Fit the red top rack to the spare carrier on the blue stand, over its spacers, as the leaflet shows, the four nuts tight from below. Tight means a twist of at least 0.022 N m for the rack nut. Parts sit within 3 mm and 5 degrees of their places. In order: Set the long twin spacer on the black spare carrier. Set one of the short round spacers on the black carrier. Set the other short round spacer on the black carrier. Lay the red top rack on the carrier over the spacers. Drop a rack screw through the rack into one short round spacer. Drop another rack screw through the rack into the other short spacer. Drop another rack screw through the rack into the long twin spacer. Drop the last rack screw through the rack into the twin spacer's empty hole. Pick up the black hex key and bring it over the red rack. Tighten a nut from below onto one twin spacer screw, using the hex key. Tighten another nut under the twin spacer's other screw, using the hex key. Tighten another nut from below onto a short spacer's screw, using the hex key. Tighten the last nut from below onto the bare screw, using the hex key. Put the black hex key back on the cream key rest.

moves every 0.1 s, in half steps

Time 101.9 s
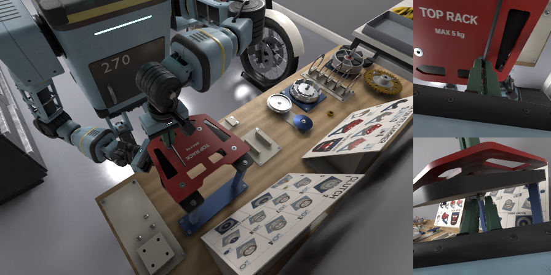C556 R480653335587459473470499405011e362671381 L479634336500600500411500454005e530576394

L498500500500616498500
L498502500500618498500e500510498
L498500500500616498500
L498500500502616500500
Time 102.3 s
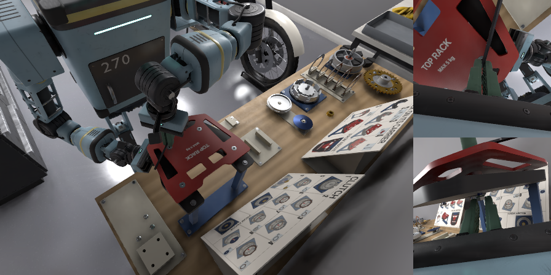C556 R480653335587459473470499405011e362671381 L479634336501600500409501541005e530578394

L498500500502616500500e500508498
L498500502500616498500
R500500500 L500500502500618498500
L500500502500618500500e502506500
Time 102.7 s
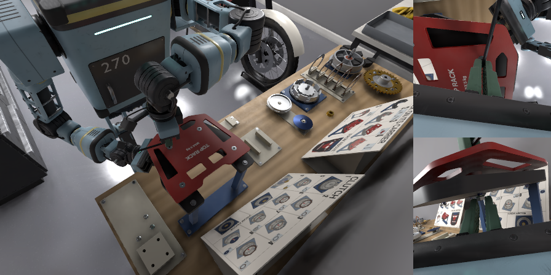C556 R480653335587459473470499405011e362671381 L479634337501600500475500597005e530580394

L500500502500616500500
L500500502500614498500
L500500500500616498500e500504500
L500500500502618500500
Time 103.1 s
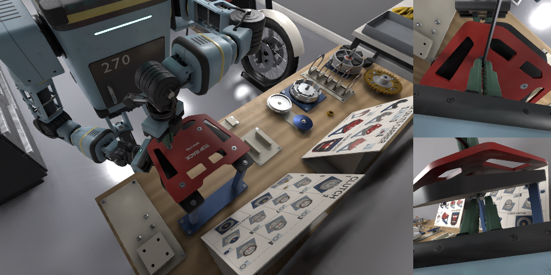C556 R480653335587459473470499405011e362671381 L479634337500600500560500580005e530582394

L500500500502618500500
L502500502500616498500e502504502
L502500502498614500500
L502500500500612500500
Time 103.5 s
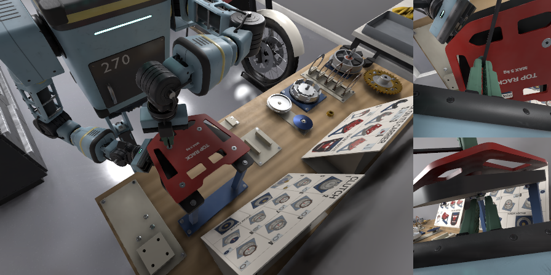C556 R480653335587459473470499405011e362671381 L479634337500600500600500505005e531583394

L500500500500610498500e500500498
L500500500500608498500
L500500500500572500500
L500500500500530500500
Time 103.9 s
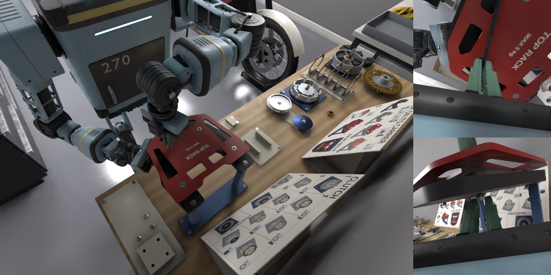C556 R480653335587459473470499405011e362671381 L479634337500600500583499445005e531584394

hold
hold
R500500500500500502510 L500500500500452502500
R500500500500500502507 L498500500500404502500e498494500
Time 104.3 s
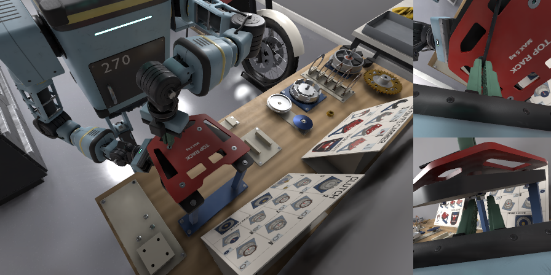C556 R480653335587459473470499405021e361671381 L479634337500600500594500466005e531584394

L498500500500390500500
L498500500500390500500
L500502500500390502500e500494500
L500502500500388502500
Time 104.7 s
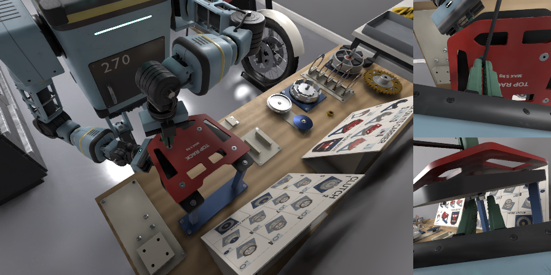C556 R480653335587459473470499405018e361671381 L479634337500600500588500548005e530583394

L500502498500386502500
L500500498500384500500e498492498
L500500498500384500500
L500500498500384502500e498490500
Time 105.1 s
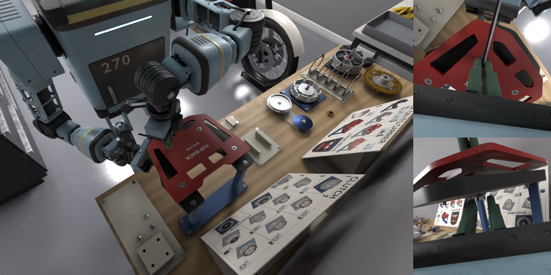C556 R480653335587459473470499405018e361671381 L479634337500600500519500598005e530581393

R500500500 L500500498500384502500
L500500500500384500500
L500502500500384500500e498492500
L502502498500384502500
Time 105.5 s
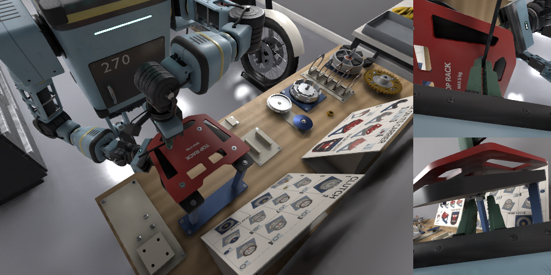C556 R480653335587459473470499405018e361670381 L479634336501600500435501576005e530579394

L502502500500384502500
L502500500500382502500e500488502
L502500500500382500500
L502500500500384500500
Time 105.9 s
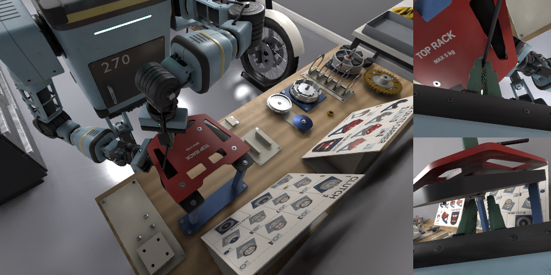C556 R480653335587459473470499405018e361670381 L479634336501600500400501498005e529577394

L502500500500384500500e500490502
L502500500500382502500
L500500502498384502500e501486504
L500500502498384500500
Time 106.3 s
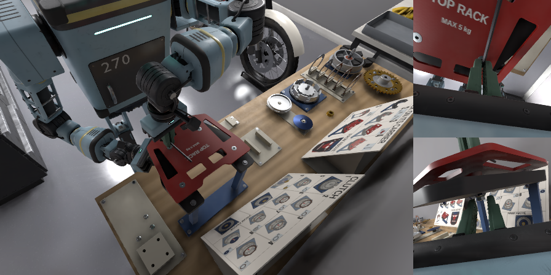C556 R480653335587459473470499405018e361670381 L479634337500600499439500421005e529575394

L500500502500384500500
L500502500500384502500e498486500
L500502500500420502500
L500502500500466500500
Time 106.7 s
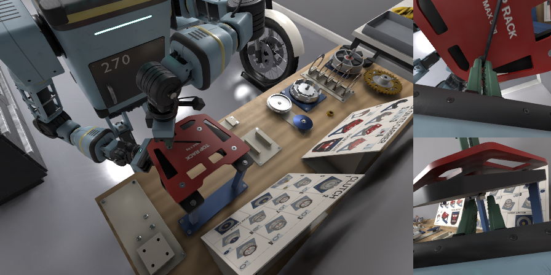C556 R480653335587459473470499405018e361671381 L479634337500600500504500400005e529572395

hold
hold
R500500500500500500482 L500502500500550500500
L500500498500600500500
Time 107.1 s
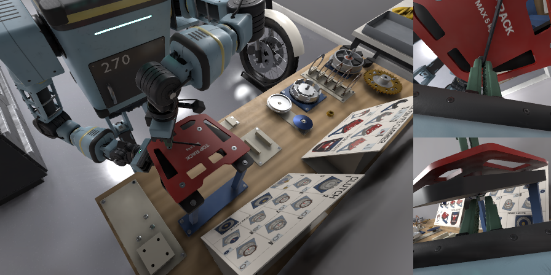C556 R480653335587459473470499405012e361671381 L479634337501600500479500402005e529573395

L500500498500616500500e502512498
L500500498500616500500
L500500500500616498500
L500500500500616498500e500510498
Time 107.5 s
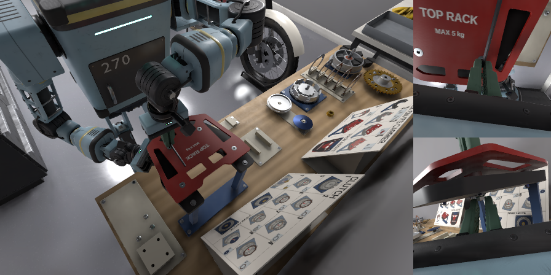C556 R480653335587459473470499405011e361671381 L479634336501600499411500455005e530576394

L498500500500616500500
L498500500502616500500
L498502500502616498500e498508498
L498500500500618498500
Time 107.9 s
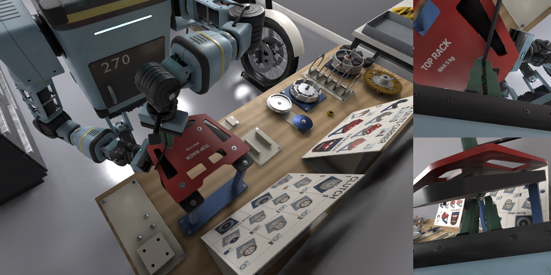C556 R480653335587459473470499405011e361670381 L479634336500600500409500541005e529578394

L498500500500616500500
L500500502500616500500e502506500
L500500502500618498500
R500500500 L500500502500618498500
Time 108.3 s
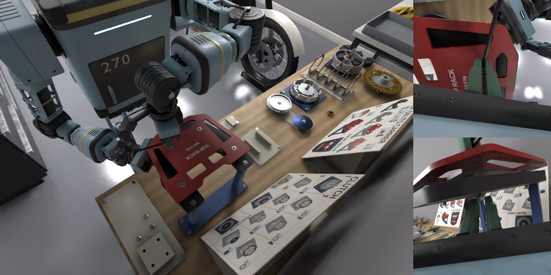C556 R480653335587459473470499405011e361670381 L479634337501600500475500597005e530580394

L500500502500616498500e500506500
L500500502500616500500
L500500500500616500500
L500500500500616498500e502504498
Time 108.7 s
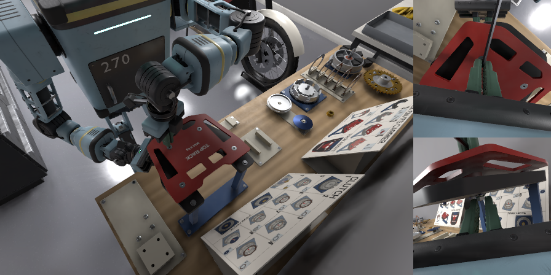C556 R480653335587459473470499405011e361670381 L479634337500600500559500580005e530582394

L500500500500618498500
L500500500500616498500
L502500500500614500500e500502502
L502500500500612500500
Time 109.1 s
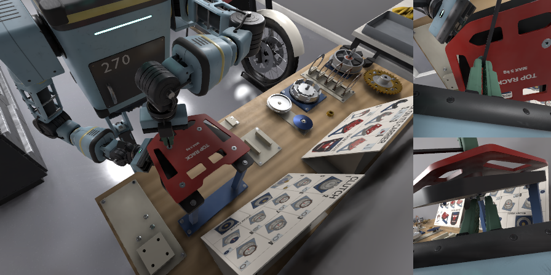C556 R480653335587459473470499405011e361671381 L479634337501600500600500505005e530583394

L502500500500612500500
L500502500500608500500
L500500500500574500500e500498500
L500500500500528500500
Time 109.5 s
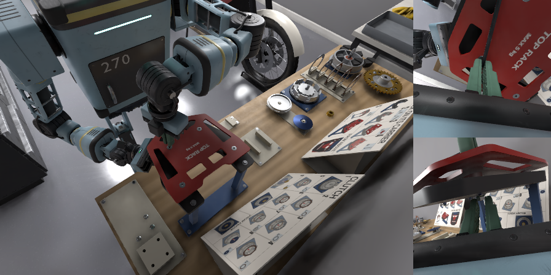C556 R480653335587459473470499405011e361670381 L479634337500600500583500444005e530584394

hold
L500500500500500500500
R500500500500500500510 L500500500500498500500
R500500500500500500507 L500500500500462500500
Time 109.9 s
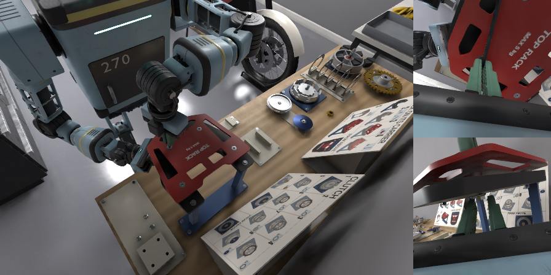C556 R480653335587459473470499405021e361670381 L479634337500600500585500448005e530584394

L498500500500416500500
L498500500500394500500
L498500500500390502500e500492500
L500500500500390502500
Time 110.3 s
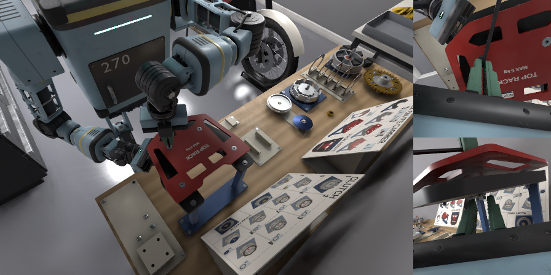C556 R480653335587459473470499405018e361670381 L479634337500600500597500524005e530583394

L500500500500390502500
L498500498500388500500e498492498
L498500498500386500500
L500500498500382500500
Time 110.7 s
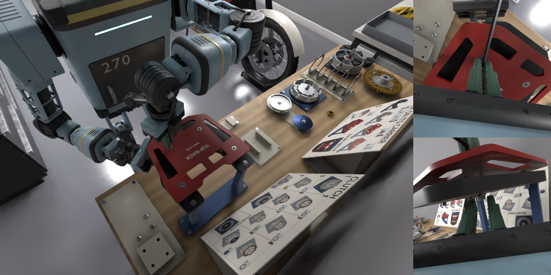C556 R480653335587459473470499405018e361671381 L479634337501600500544500590005e530582393

L500500498500382502500e498492502
L500502500500384502500
L500500500500384502500
L502502500500384502500e500492500
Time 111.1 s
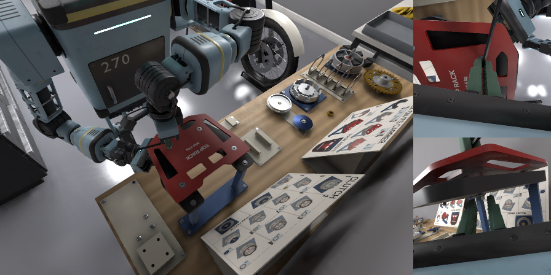C556 R480653335587459473470499405018e361670381 L479634336500600500458500591005e530581394

R500500500 L502502498500382502500
L502502500500382500500
L502502500500384500500e498490500
L502502500500386502500
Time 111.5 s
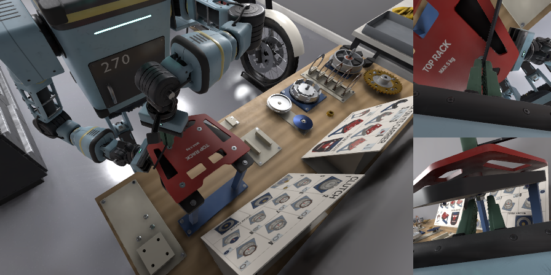C556 R480653335587459473470499405018e361670381 L479634336501600500403501524005e530578394

L502502500500384502500
L502500500500382502500e500486500
L500500500500382500500
L500500502500384500500
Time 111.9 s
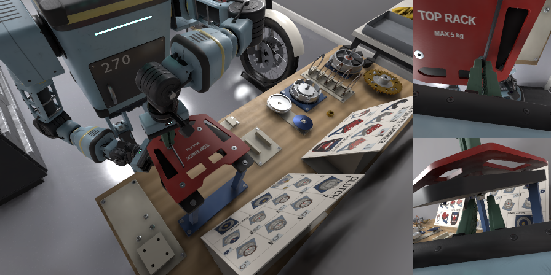C556 R480653335587459473470499405018e361671381 L479634336501600500421500439005e530576394

L500500502500384502500e498486502
L500500502500384502500
L500500502500382502500
L500502500500410500500
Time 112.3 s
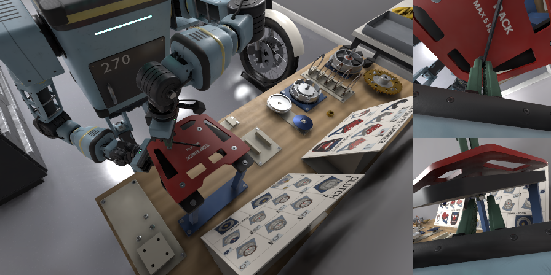C556 R480653335587459473470499405018e361671381 L479634337500600500495500400005e529574395

L500500500500458500500
hold
hold
R500500500500500500482 L500500500500550500500e500500500
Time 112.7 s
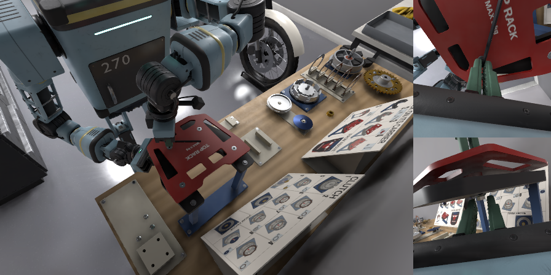C556 R480653335587459473470499405018e361671381 L479634337500600500500500400005e529573395

L500500498500600500500
L500500498500616498500
L500500498500616498500e500512498
L498500498500616500500
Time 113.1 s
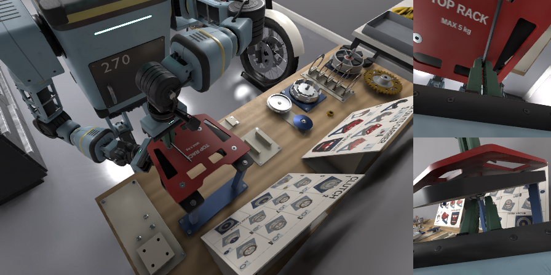C556 R480653335587459473470499405011e361671381 L479634336501600500423500436005e529576394

R500500500 L498500500500616500500
L500502500500616498500e500508498
L498500500500618498500
L498500500502616498500
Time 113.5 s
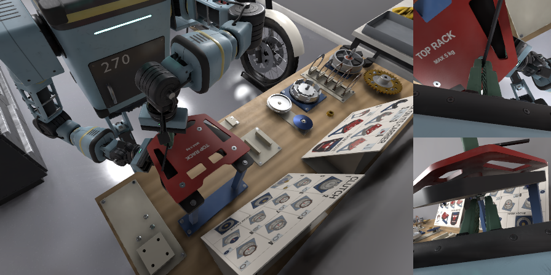C556 R480653335587459473470499405011e361670381 L479634336500600499402501520005e530578394

L498500500502616500500e500508498
L498500500500616500500
R500500500 L498500502500618498500
L500500502500618498500e502506500
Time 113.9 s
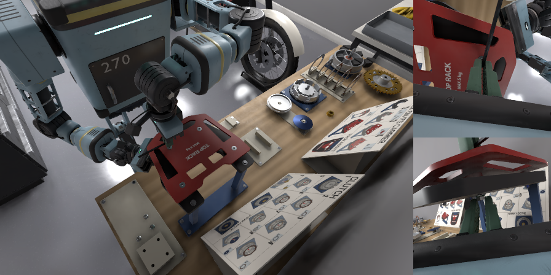C556 R480653335587459473470499405011e361670381 L479634336501600500454501589005e530580394

L500500502500618500500
L500500502500616500500
L500500502500616498500e500504500
R500500500 L500500502500616498500
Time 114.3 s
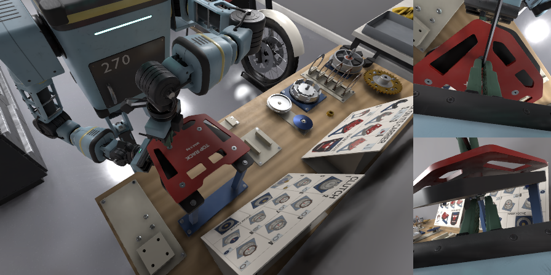C556 R480653335587459473470499405011e361671381 L479634337500600499540501591005e530582394

L500500500502618498500
L502502500502616498500e500502500
L502500500500616500500
L502500500500614500500
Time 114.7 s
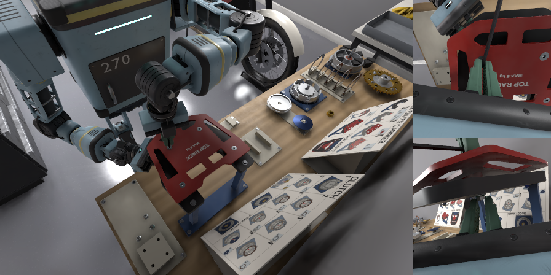C556 R480653335587459473470499405011e361671381 L479634337500600500596500526005e530583394

L502500500500612498500e502504502
R500500500 L502500500500612498500
L502500500500608500500
L500500500500574500500
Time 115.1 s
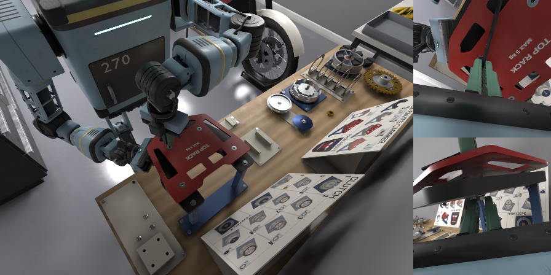C556 R480653335587459473470499405011e361671381 L479634337500600500586500449005e530584394

L500500500500528500500
hold
hold
R500500500500500500510 L500500500500452500500e500490502
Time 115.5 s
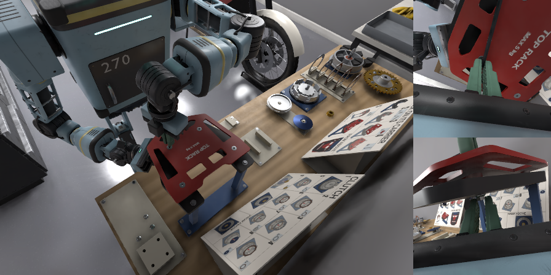C556 R480653335587459473470499405012e361671381 L479634337500600500585500448005e530585394

R500500500500500500507 L498500500500406500500
L498500500500390502500
L498502500500388502500e500496500
L500500500500390500500
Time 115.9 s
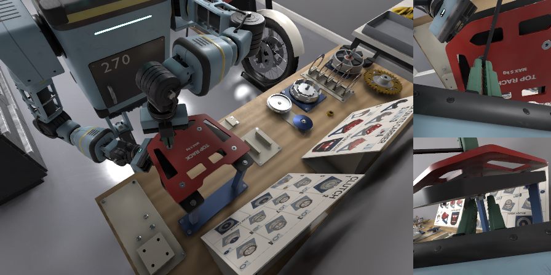C556 R480653335587459473470499405018e361670381 L479634337500600500596500528005e530583394

L498500500500390500500
L498500498500386500500e500494500
L500500498500386500500
L500500498500384500500
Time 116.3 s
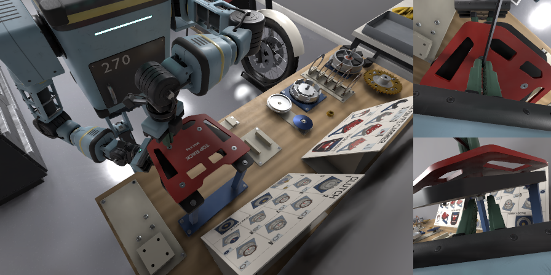C556 R480653335587459473470499405018e361671381 L479634337501600500540500591005e530582393

L500500498500384502500e500490502
L500500500500384502500
L500500500500382500500
L502502498500382500500e498492500
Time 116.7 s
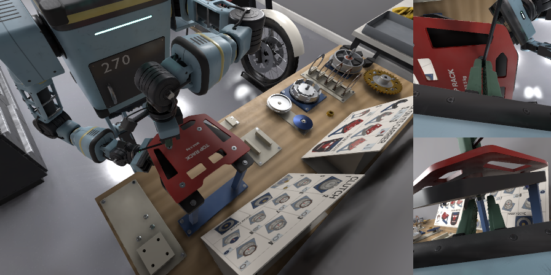C556 R480653335587459473470499405018e361671381 L479634336501600500454500589005e530581393

L502500500500384502500
L502500500500384502500
L502500500500384500500e498490500
L500500500500384500500
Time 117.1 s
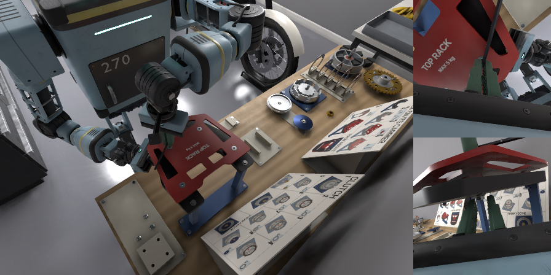C556 R480653335587459473470499405018e361671381 L479634336501600500402501520005e530579394

L500500500500382502500e500488502
L502502500500382502500
L502502500500384500500
L500502502500384500500e500488502
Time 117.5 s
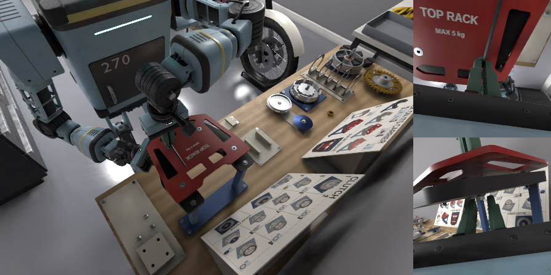C556 R480653335587459473470499405018e361671381 L479634336501600500423501436005e529577394

L500502502498384500500
L500500502498382502500
L500500502500384502500e498486502
L500500500500420500500
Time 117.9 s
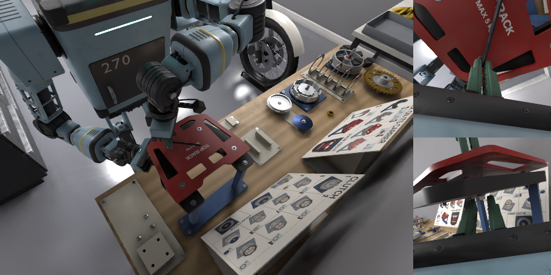C556 R480653335587459473470499405018e361671381 L479634337500600500498500400005e529574395

L500500500500466500500
hold
hold
hold
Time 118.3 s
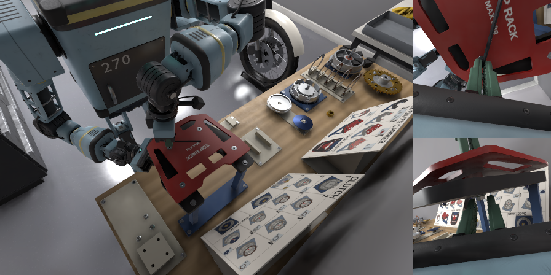C556 R480653335587459473470499405018e361671381 L479634337500600500505500400005e529573395

R500500500500500500482
hold
hold
hold
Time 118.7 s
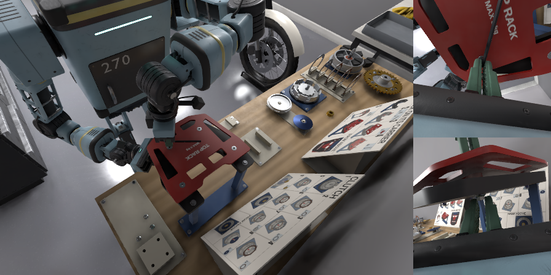C556 R480653335587459473470499405011e361671381 L479634337500600500505500400005e529573395

L500500500500526500500
L500502498500574500500
L500502498500606498500e500510498
L500502498500616498500
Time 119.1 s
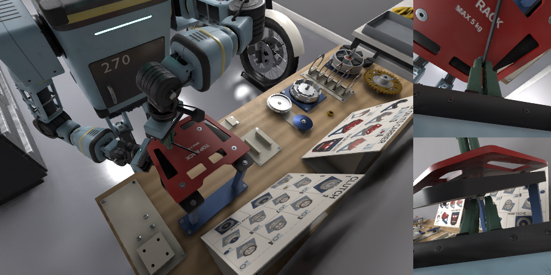C556 R480653335587459473470499405011e361671381 L479634336501600500448500414005e529575394

L498502498500618498500
L498502500500616500500e500510498
L498502500502616500500
L498502500502616500500
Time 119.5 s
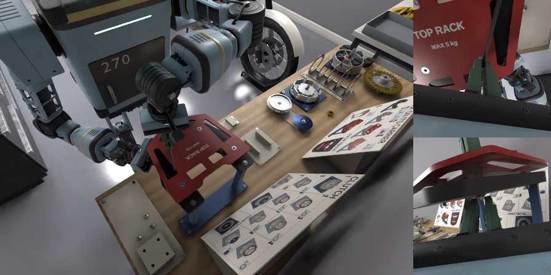C556 R480653335587459473470499405011e361670381 L479634336500600500401500486005e530577394

R500500500 L498502500500618498500
L498502500500618498500e500506498
L500502500500616498500
L500502502502616498500
